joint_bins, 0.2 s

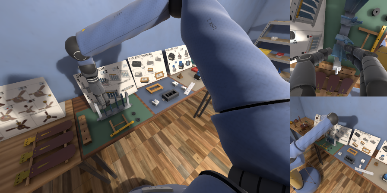R joints 119 5 -111 106 -64 22 -23, 649 154 125, 2 1 -100, -83 -56 -2, 36, tips 0 -31 177, 15 23 177, -15 33 178. Torso joints 566. Base. Camera 139 -21 589, 73 -17 -66, -23 -97 0

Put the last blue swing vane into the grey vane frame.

128 128 128 128 128 128 128 35 128 126 128 128 129 128 128 129 128 128 128 128 128
